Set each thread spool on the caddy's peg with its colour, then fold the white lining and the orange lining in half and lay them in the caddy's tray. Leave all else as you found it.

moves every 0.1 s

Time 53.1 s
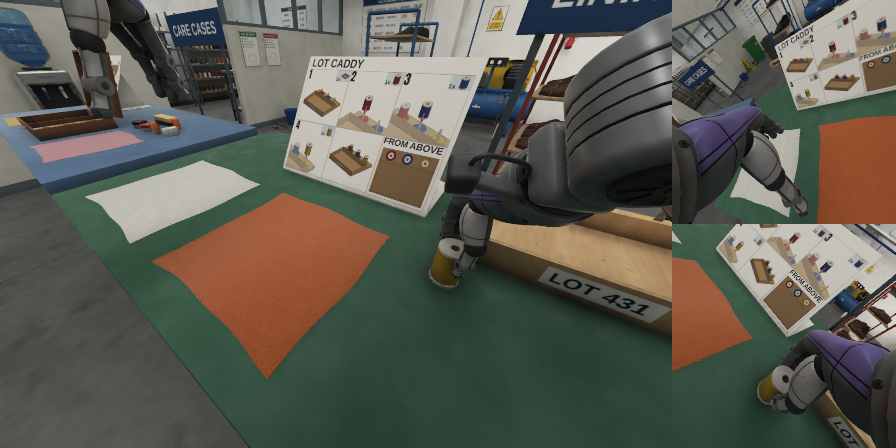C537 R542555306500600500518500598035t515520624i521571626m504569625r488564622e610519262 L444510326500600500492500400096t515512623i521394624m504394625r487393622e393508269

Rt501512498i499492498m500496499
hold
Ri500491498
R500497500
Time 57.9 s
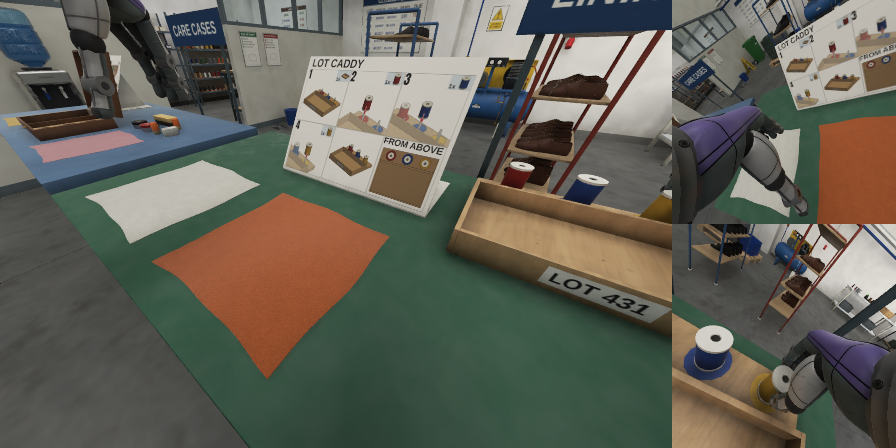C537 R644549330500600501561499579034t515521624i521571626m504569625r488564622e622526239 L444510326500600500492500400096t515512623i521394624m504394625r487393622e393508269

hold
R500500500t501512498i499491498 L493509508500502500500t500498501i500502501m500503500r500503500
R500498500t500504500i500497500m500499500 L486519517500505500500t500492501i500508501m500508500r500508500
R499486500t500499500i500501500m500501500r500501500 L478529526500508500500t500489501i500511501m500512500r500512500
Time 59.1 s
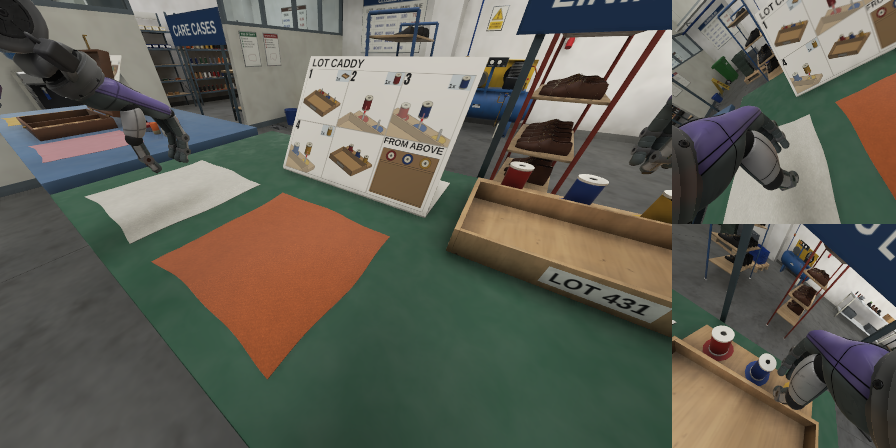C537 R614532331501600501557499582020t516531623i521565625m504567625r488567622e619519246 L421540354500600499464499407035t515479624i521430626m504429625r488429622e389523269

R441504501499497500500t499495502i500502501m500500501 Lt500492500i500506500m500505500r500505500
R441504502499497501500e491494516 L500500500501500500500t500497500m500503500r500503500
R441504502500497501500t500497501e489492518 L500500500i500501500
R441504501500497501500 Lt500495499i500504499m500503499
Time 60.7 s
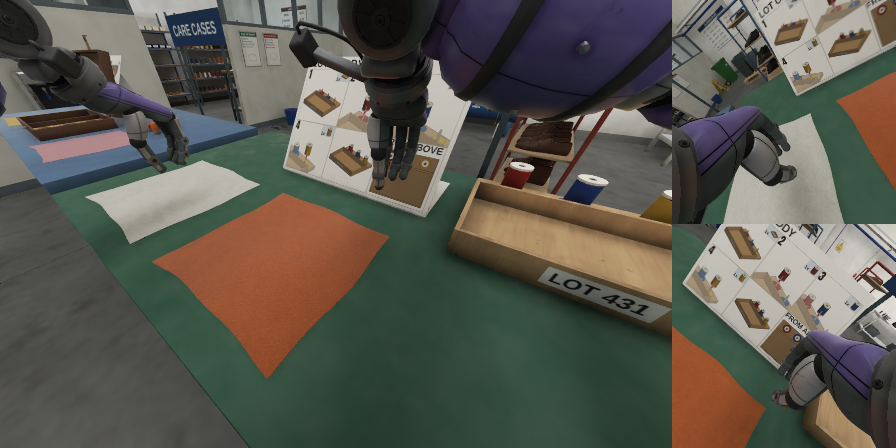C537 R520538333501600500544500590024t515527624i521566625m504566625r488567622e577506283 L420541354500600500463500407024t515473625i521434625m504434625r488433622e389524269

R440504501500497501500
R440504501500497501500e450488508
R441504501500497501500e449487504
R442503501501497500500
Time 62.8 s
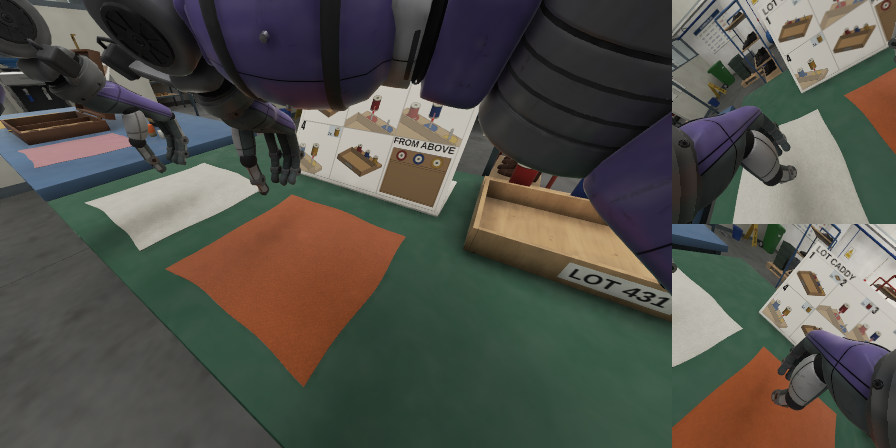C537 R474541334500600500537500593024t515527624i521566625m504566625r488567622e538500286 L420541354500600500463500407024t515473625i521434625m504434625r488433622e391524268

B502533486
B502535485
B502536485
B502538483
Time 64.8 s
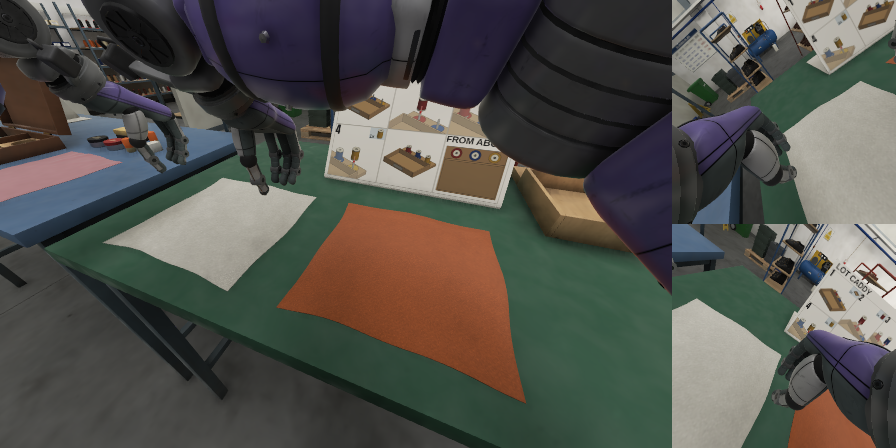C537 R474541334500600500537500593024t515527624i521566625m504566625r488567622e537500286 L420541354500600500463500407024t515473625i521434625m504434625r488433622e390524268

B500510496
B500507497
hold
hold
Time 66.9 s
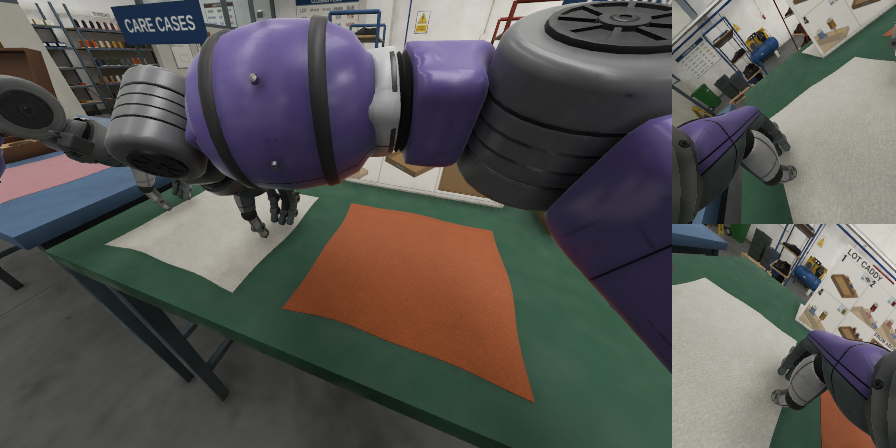C537 R472560329502600506537494593024t515527624i521566625m504566625r488567622e535508289 L418560350502600506462506408024t515473625i521434625m504434625r488433622e382531258

R500509500 L500509500
hold
hold
hold
L500501500
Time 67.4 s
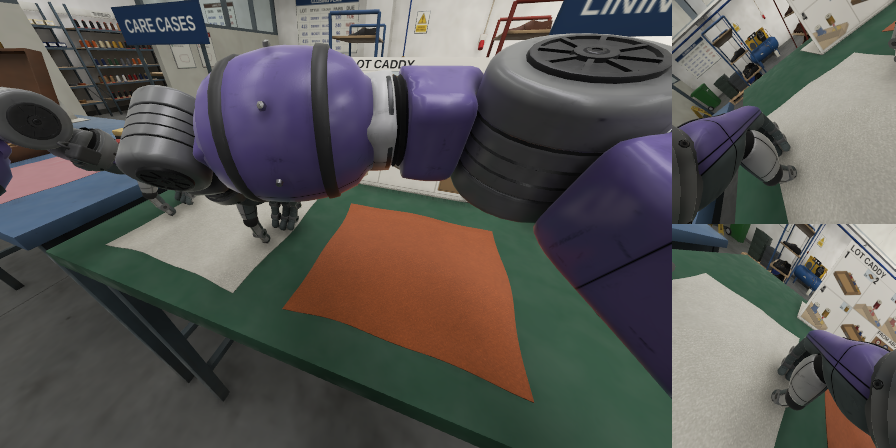C537 R472563329502600506537494593024t515527624i521566625m504566625r488567622e536510290 L418562350502600506462506408024t515473625i521434625m504434625r488433622e382532258

R500501500 L500502500
R500502500 L500502500
L500503500
R500502500
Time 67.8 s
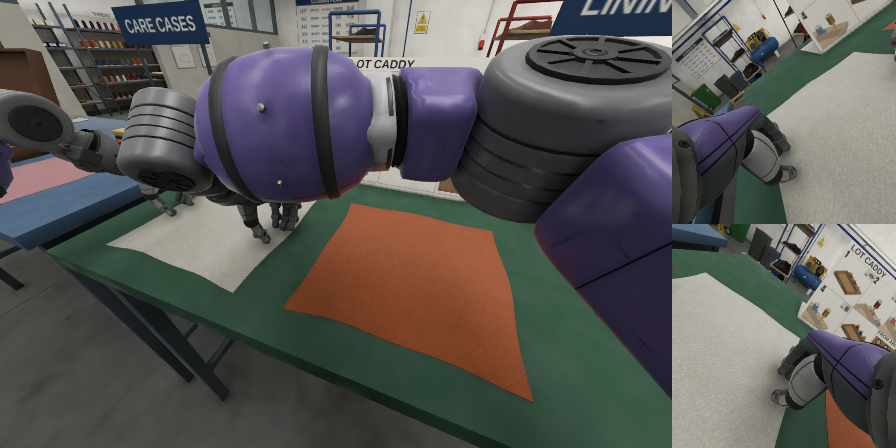C537 R472563329502600506537494593024t515527624i521566625m504566625r488567622e536511290 L418563351503600506462507408024t515473625i521434625m504434625r488433622e382532258

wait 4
Rt500499500 L500503501
R501502502 L501503502
R502502504 L502503504t500500499
R502502506 L502503505
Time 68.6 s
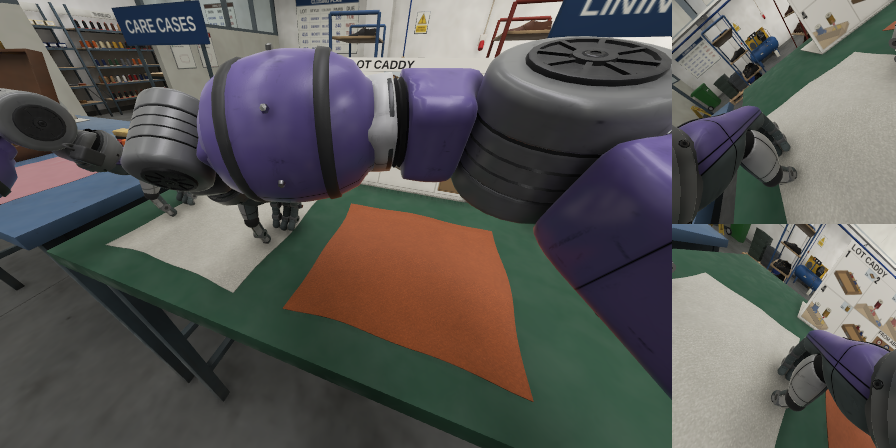C537 R472563330502600506537494593026t515526624i521566625m504566625r488567622e536511290 L418563351502600506462506408026t515475625i521434625m504434625r488433622e383532258

R503502507 L502503506
R503502507 L502503507
R503503507t500504500 L503503507t500495499
R503502507t500505500 L503503507t500493499
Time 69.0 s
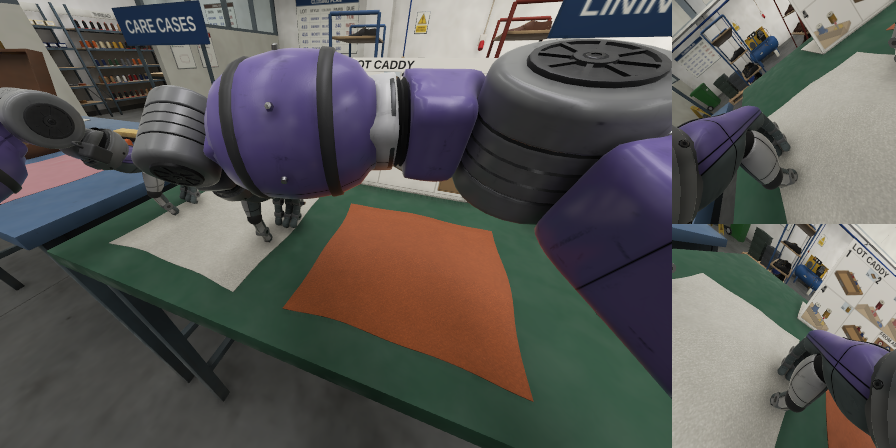C537 R472563332502600506537494593029t515522625i521566625m504566625r488567622e536511290 L419563353502600505462506407029t515477624i521434625m504434625r488433622e384533261

R503502507t501507499 L503502507t500492499
R503503507t501508499 L502502507
R503502507t501508498 L502502506t500493500
R502502505t501509498
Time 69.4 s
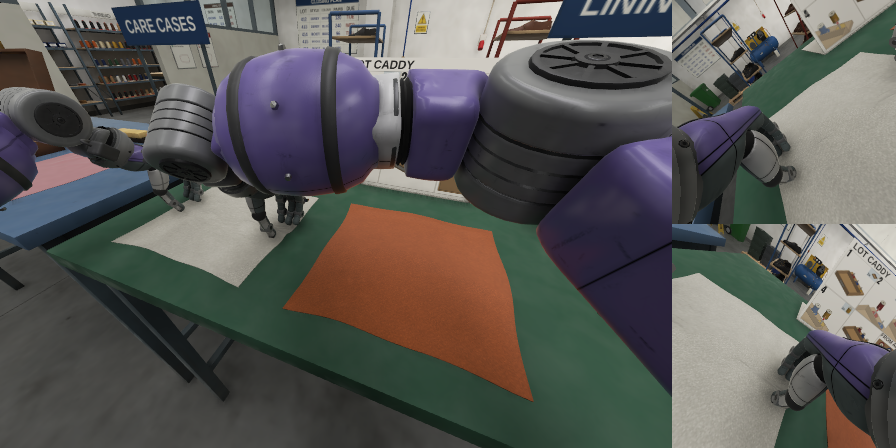C537 R474563334502600506537494593024t515527624i521566625m504566625r488567622e537511290 L420563355502600506462506408024t515473624i521434625m504434625r488433622e385533262

hold
Lt501495499
hold
Rt500502500
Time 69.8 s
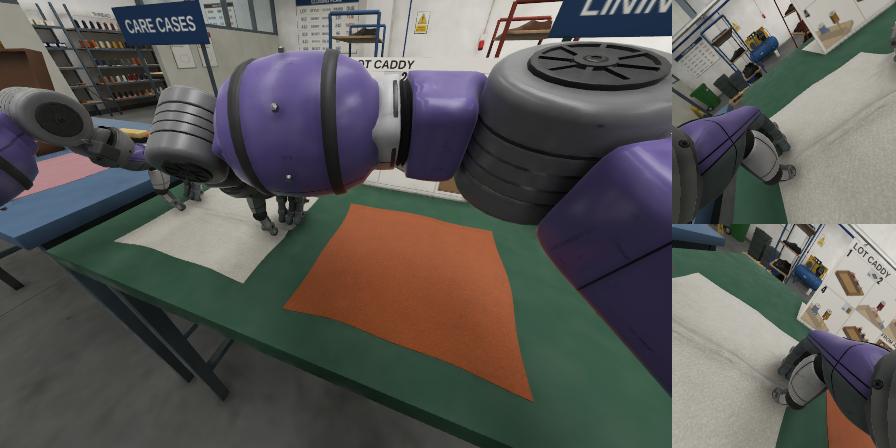C537 R474563334502600506537494593021t515530624i521566625m504566625r488567622e537511290 L420563355502600506462506408022t515471624i521434625m504434625r488433622e385533263

Rt500498500i500503500m500503500r500503500 Lt501500500i500497501m500497501r500497500
R500498500498500500500t500493501i500506500m500506500r500506500 L500500501499500500500t501505500i500494500m500494500r500494500
R500496499497500501500t500492501 L500498500497500501500t501507500i500494500
R499497499496500502500t500492501 L500498499496500502500t500508500
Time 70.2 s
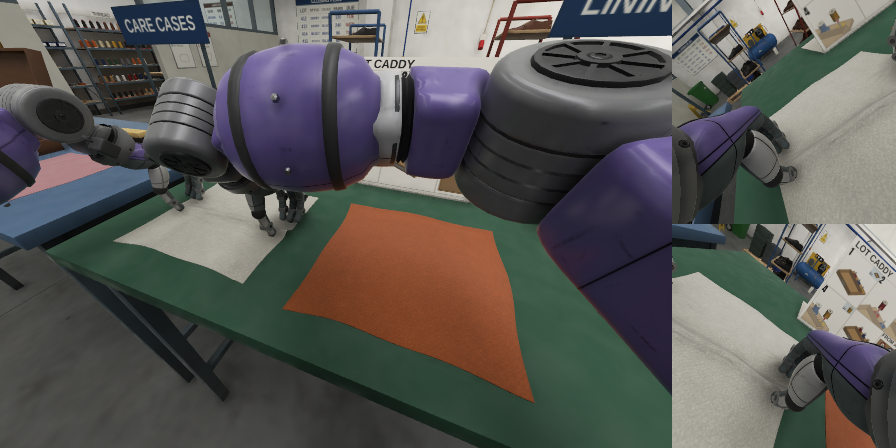C537 R474562334501600503537497593032t515524624i521572625m504571626r488572622e537511290 L420563355501600503462503407032t516475624i521429625m504428625r488428622e385532263

R499499499496500502500t500496500 L500498498496500502500m500499500
hold
hold
hold
R500503499 L500502499
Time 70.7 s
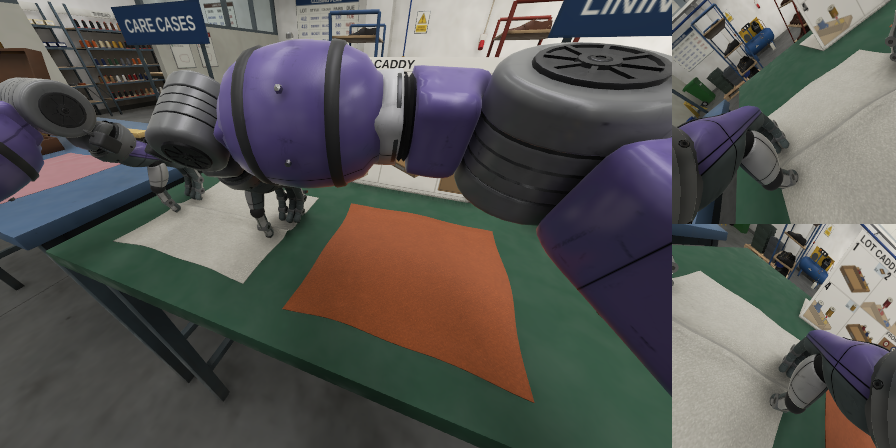C537 R473562334500600500537500593036t515521624i521572625m504572626r488573622e537511290 L419562355500600500462500407036t515479624i521428625m504428625r488427622e386532265

R501504498t500503500i500497500m500497500r500497500 L499503499t500497500i500502500m500502500r500503500
Rt500505500i500495500m500495500r500495500 Lt500495500i500504500m500504500r500505500
R500501500t500505500i500495500m500495500r500495500 Li500504500m500504500r500505500
Rt500505500i500495500m500494500r500495500 Lt500496500i500504500m500504500r500505500
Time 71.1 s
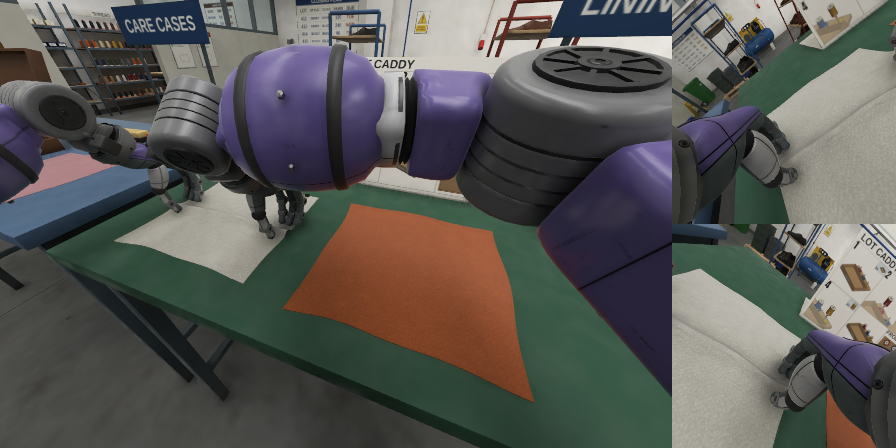C537 R473563333500600500537500593028t515525624i521568625m504568626r488569622e537512290 L419563354500600500462500407029t515475624i521431625m504431625r488431622e386532264

Rt500504500i500495500m500494500r500495500 Lt500497500i500504500m500504500r500505500
Rt500504500i500495500r500495500 Lt500497500i500504500m500504500r500505500
Rt500504500i500494500m500494499r500494500 Lt500497500i500505500m500504500r500505500
R500501499t500504500i500494500m500494499r500494500 Lt499497500i500505500m500504500r500505500
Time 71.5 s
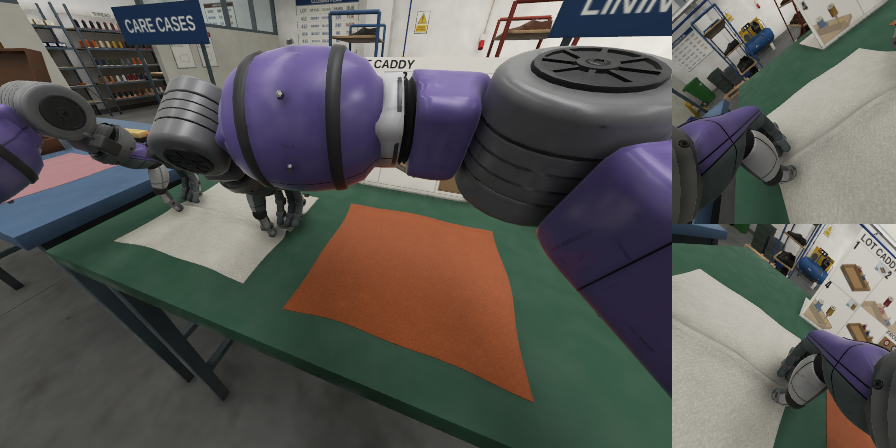C537 R473563333500600500537500593018t515530624i521562626m504564626r488563622e537512290 L419563354500600500462500407021t516472624i521436625m504436625r488437622e386532264

Rt500504500i500494500m500494500r500494500 Lt499496500i500505500m500504500r500505500
Rt500505500i500494500m500495500r500494500 Li500505500m500504500r500505500
Rt499505500i500494500m500495500r500494500 Lt500496500i500505500m500504500r500505500
Rt499505500i500493500m500494500r500494500 Lt500496500i500505500m500504500r500505500
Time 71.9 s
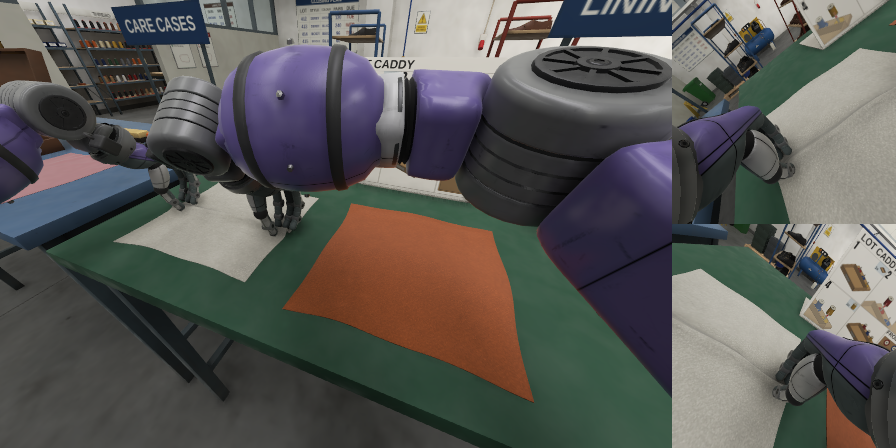C537 R473563333500600500537500593009t516533625i521557626m504558626r488556622e537512290 L419563354500600500462500407013t515468624i521441625m504440625r488442622e386532264

Rt500506500i500492499m500494500r500494500 Lt500496500i500505500m500504500r500505500
Rt500506500i500491498m500494500r500494500 Lt500496500i500505500m500505500r500506500
Rt500506499m500494499r500495499 Lt500496500i500505500m500505500r500506500
Rt500505499i500497499m500498499 Lt500496500i500506499m500505500r500505500
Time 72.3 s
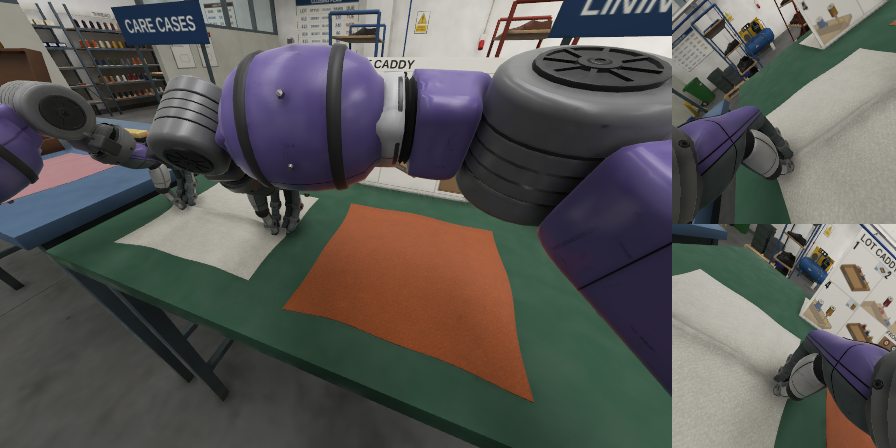C537 R473563333500600500537500593000t515537626i522551626m504553627r487548622e537512290 L419563354500600500462500407002t515463624i521447626m504446625r487450622e386532264

Rt501512496i499493497m500496497 Lt500495500i500506499m500505500
Rt501518494i498489496m500494497 Lt500495500m500505500
Rt502522492i498487495m501492497 Lt500495500m500505500
Lt500493500
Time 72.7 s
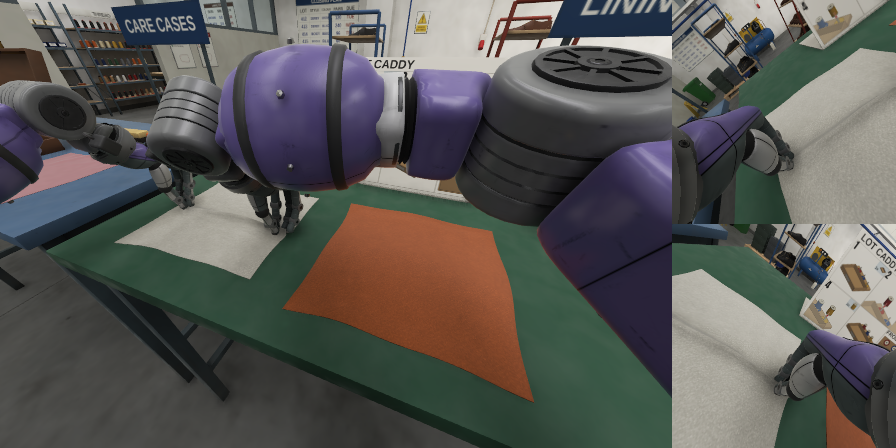C537 R473563333500600500537500593000t515538625i521551626m504553626r488547621e537512290 L419563354500600500462500407000t515461625i521450625m504451626r488453622e386532264

Lt500493499
Ri499487495m500493496 Li500502499
Lt501489496i499508497m500503498
Lt502482493i498512495m500505497
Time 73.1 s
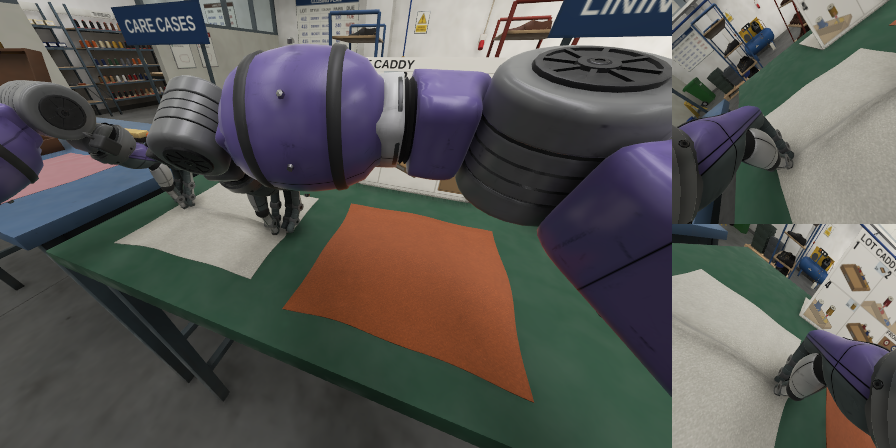C537 R473563333500600500537500593000t515537625i521550626m504552626r488547621e537512290 L419563354500600500462500407000t515458625i522449626m504452626r488453622e386532264

Lt502478492i498514494m501506497
hold
hold
hold
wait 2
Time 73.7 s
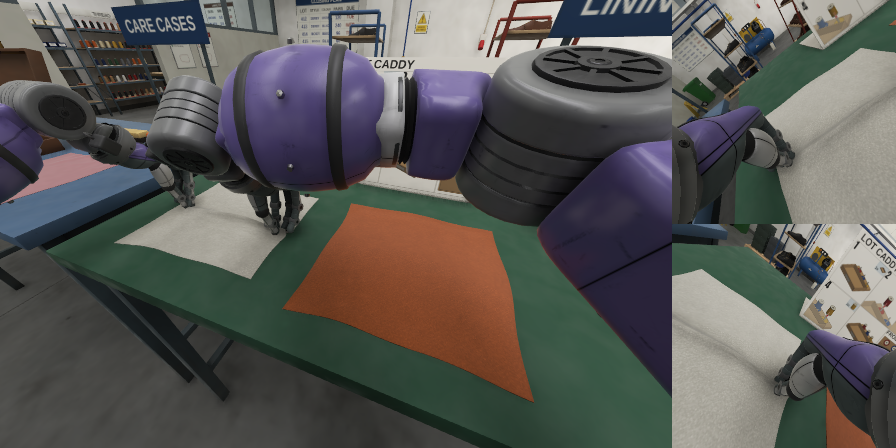C537 R473563333500600500537500593000t515537625i521550626m504552626r488547621e537512290 L419563354500600500462500407000t515456625i523450626m505452626r488453622e386532264

R499499501 L501498500
R499497501 L501496499
R498494501 L502493499
R498491500 L502491499
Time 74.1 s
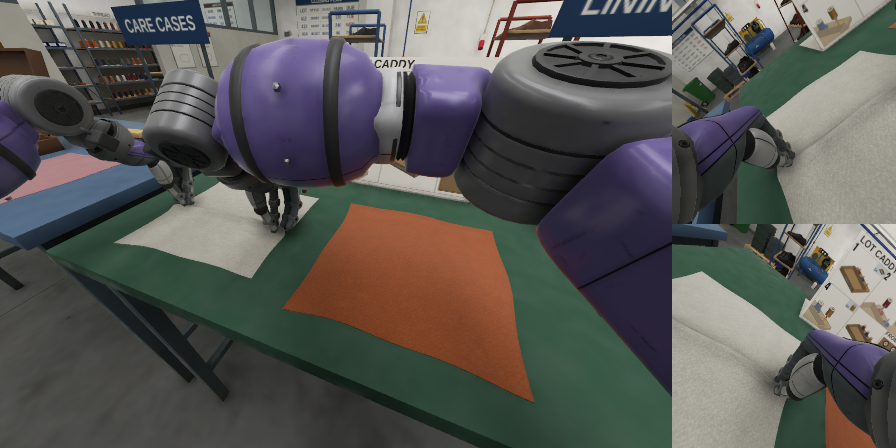C537 R473561333500600500537500593000t515537625i521550626m504552626r488547621e537511290 L420561354500600500463500407000t515456625i523450626m505452626r488453622e386532264

R499487500 L502487500
R500485501 L501485500
R500482501 L500482500
R500482500 L500482500t500501500i498500500m499497500r500496500
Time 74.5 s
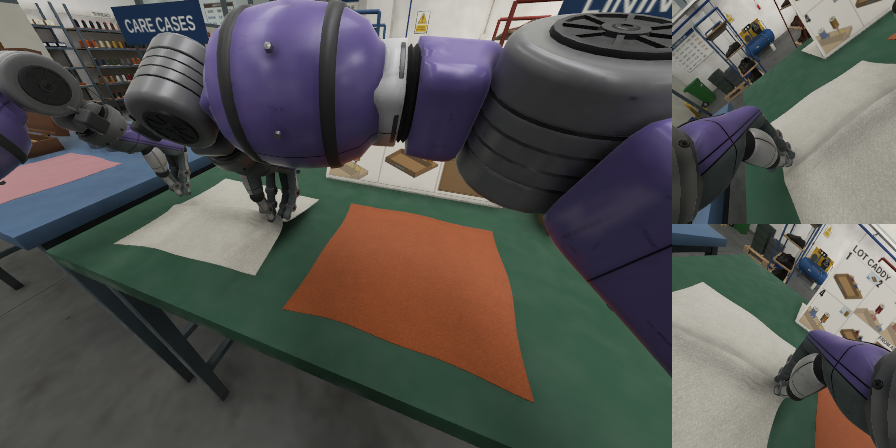C537 R473556334500600500537500593000t515537625i521550626m504552626r488547621e536508289 L420556354500600500463500407000t515456625i523450626m505452626r488453622e387530265

R500488499 L500488500
Lt500501499i498500500
hold
Lm500500499
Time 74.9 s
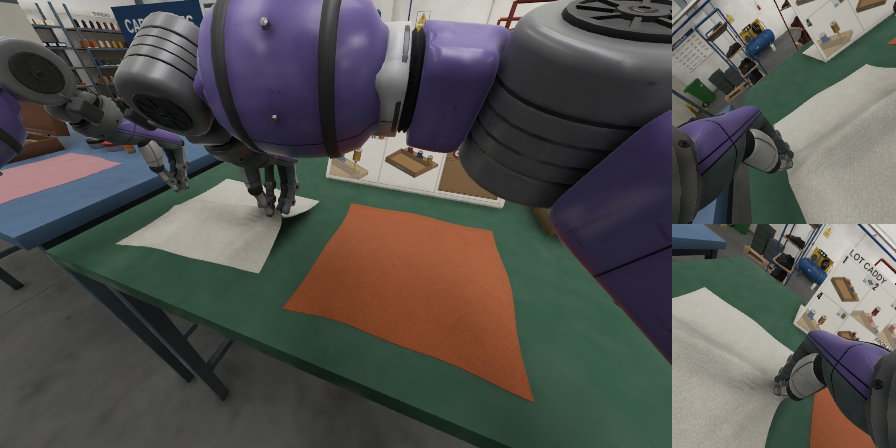C537 R473553333500600500537500593000t515537625i521550626m504552626r488547621e536507288 L420553354500600500462500407000t514458625i521448626m504450626r488449622e387529266

Lt501496499i500503499
Lm500501499
Lt501495499
hold
Li499503499
hold
Li499503499
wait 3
Lt501497499i500502499
hold
hold
